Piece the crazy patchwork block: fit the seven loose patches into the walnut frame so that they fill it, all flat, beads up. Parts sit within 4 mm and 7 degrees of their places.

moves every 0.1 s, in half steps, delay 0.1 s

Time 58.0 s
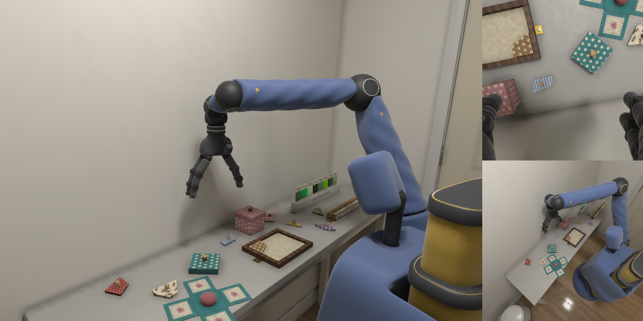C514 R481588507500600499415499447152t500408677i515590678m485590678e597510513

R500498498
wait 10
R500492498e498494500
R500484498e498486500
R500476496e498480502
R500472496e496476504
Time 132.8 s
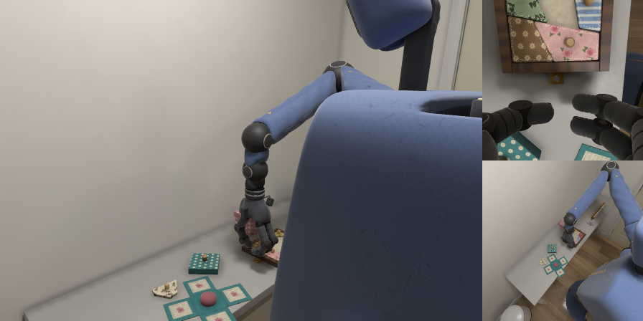C514 R509631480501600501573500432019t500478659i515520660m485520660e587498541

R396498430500404500500e377496462
R398498430500404502500e385494456
R398498430498406502500e392494451
R396498430498404502500e396490444
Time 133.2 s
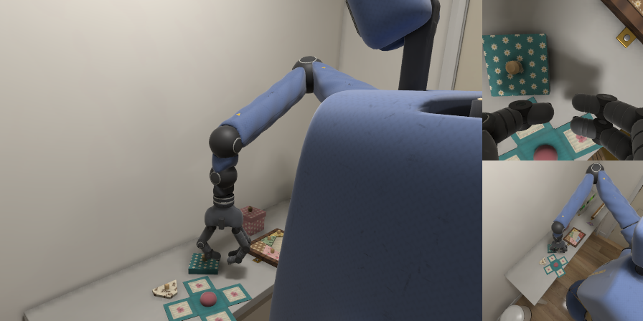C514 R487631465501600501600499498019t500478659i515520660m485520660e558496532

R396498430498406500500e397490438
R405498435500412500500e407490437
R414498443500420502500e422490442
R437498458500442502500e448494459
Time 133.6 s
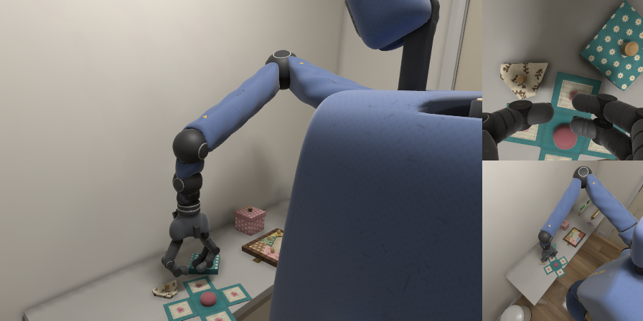C514 R465631450501600501578499563019t500478659i515520660m485520660e534493517

R463498474498464502500e471498475
R483498488498482502500
hold
R502498500
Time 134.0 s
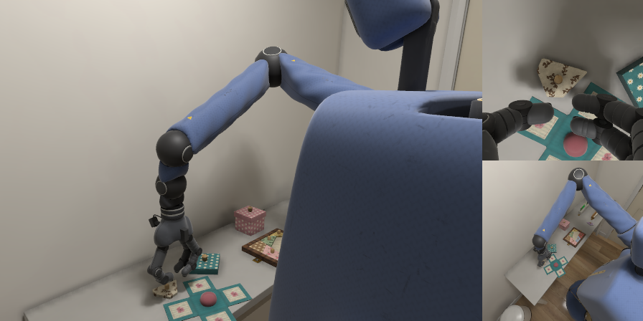C514 R457631445501600500560499580019t500478659i515520660m485520660e526491509

hold
hold
hold
R484510502
R470522505500502500500
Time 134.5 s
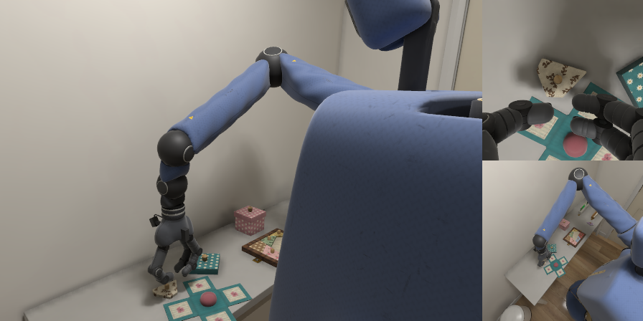C514 R458631445500600500561500580019t500478659i515520660m485520660e526491510

R472530505
R482532502
R490530499
R498524498t500501500
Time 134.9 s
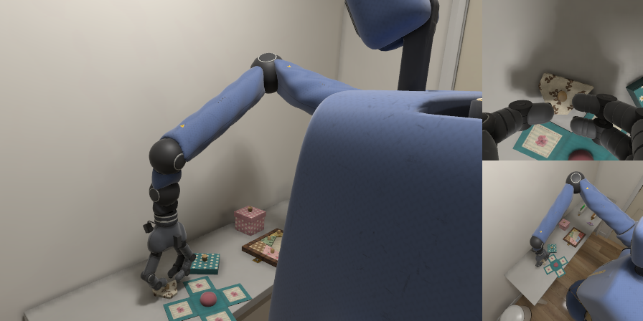C514 R452637447501600500561500579019t500478659i515520660m485520660e522496509

R500516498t500503499i500499500m500498500
R500508498t500504500i500497500m500497500
Rt500505500i500495500m500495500
Rm500495500
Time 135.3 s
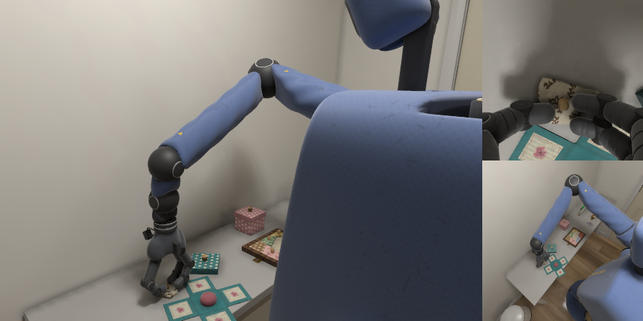C514 R452642447500600500561500579016t500481658i515519660m485519660e521499509

Rt500503500i500495500m500495500
Rt500503500i500495500m500495500
Rt500503500i500495500m500495500
Rt500499500i500501500m500495500
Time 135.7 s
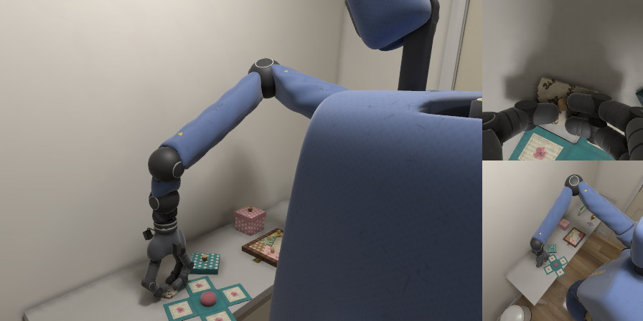C514 R452642447500600500561500579006t500485659i515514660m485513660e521499509

R500500498i500501500m500495500
Rt500501499i500498499m500500499
Rt500503498i500497499m500500499
R500496498m500501499
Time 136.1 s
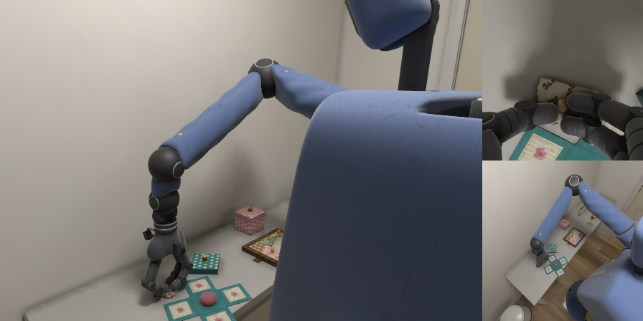C514 R452642447500600500561500579004t500484659i515514660m485508660e521500509

R502488498t500503499i500497499
R504476500500502500500
R519458504500514500500
R541448510502530500500
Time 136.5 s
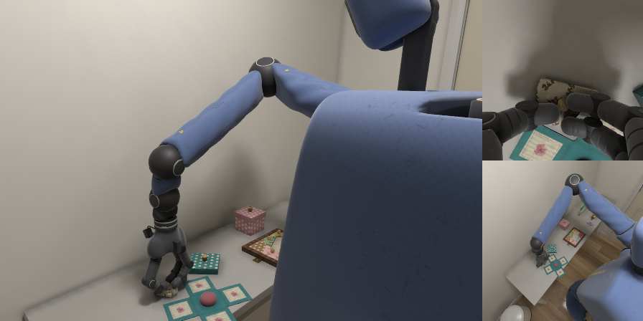C514 R452640447500600500562500579003t500485658i515513660m485509659e522498509

R571460523502552500500
R592476537500572500500e583498562
R604488552500584500500e598506568
R607494559500588500500e606514570
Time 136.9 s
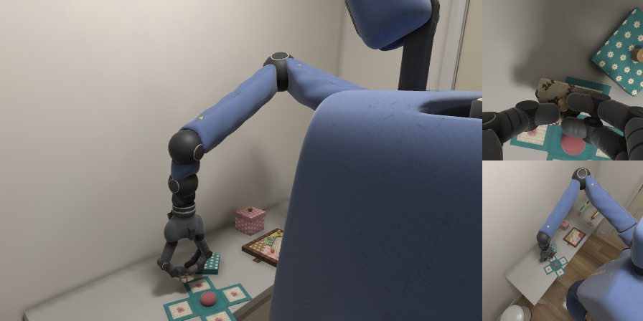C514 R466631452500600500586500551003t500486659i515514661m485509659e535494518

R603500566500590498500e614516569
R596500573500588498500e615516559
R592500577500590498500e622516554
R589496581500590498500e626514547
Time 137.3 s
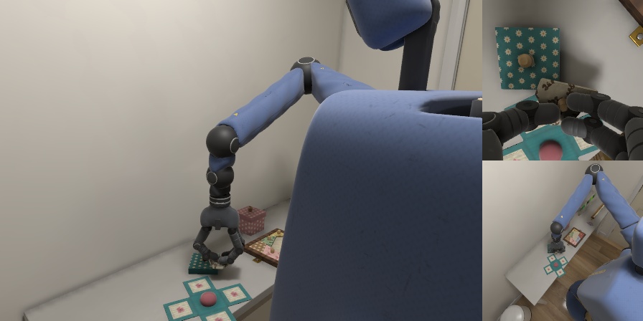C514 R489631467499600500599501485003t500486659i515514661m485509659e560497533

R585496584500588498500e627514539
R583498584502588498500e628516533
R583498586502588498500e629516525
R581498586502588498500e631514519
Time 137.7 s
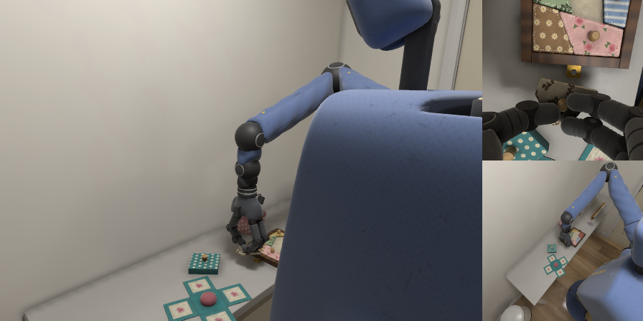C514 R508631487500600500567500425003t500486659i515514661m485509659e589500542

R583498588502588500500e632516511
R581498584502586500500e629520505
R579498580500584498500e618522498
R576506571500578498500e610524495
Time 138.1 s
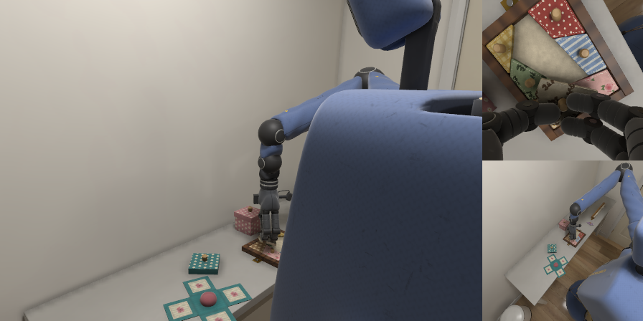C514 R526631507499600500506500400003t500486659i515514661m485509659e618503545

R560514552502558498500e580526496
R537522530502536498500e546526499
R515520512502518500500e518518500
R502514502
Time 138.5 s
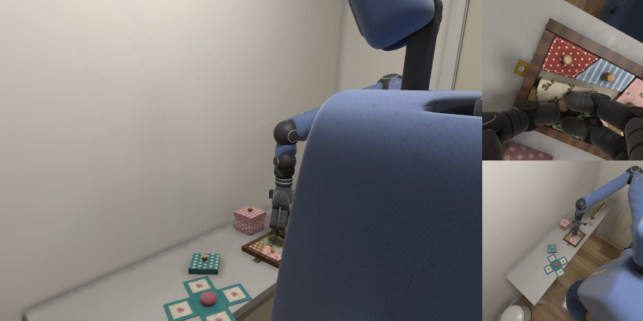C514 R540634519500600499461499408003t500486659i515514661m485509659e636508544

hold
hold
hold
R502498498
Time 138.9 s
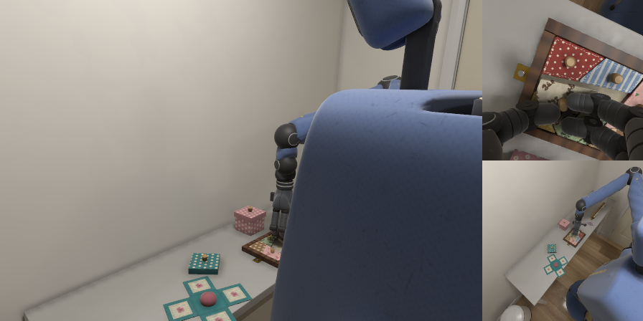C514 R540636520500600500459500409003t500486659i515514661m485509659e636509545

R504500498
R502502498i500496498
R500504496
R500506496
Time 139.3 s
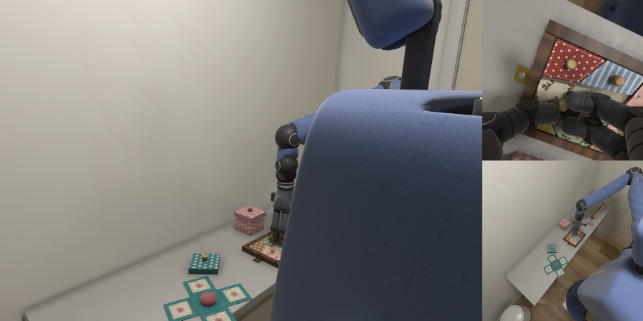C514 R541637520500600500459500409003t500486659i515514661m485509659e637510545

R500506498
R500506500
R502506500
R502504498
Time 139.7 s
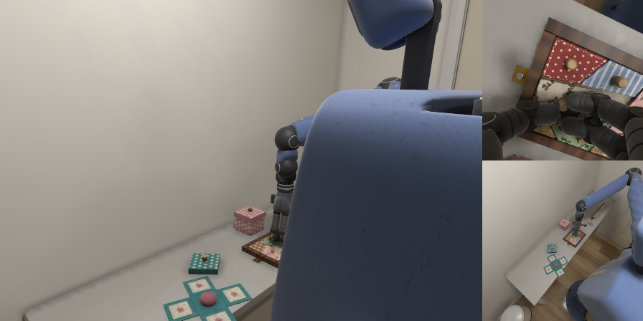C514 R541639520500600500459500409003t500486659i515514661m485509659e636511545

R502502498
R500502498
R500502498
R500496498
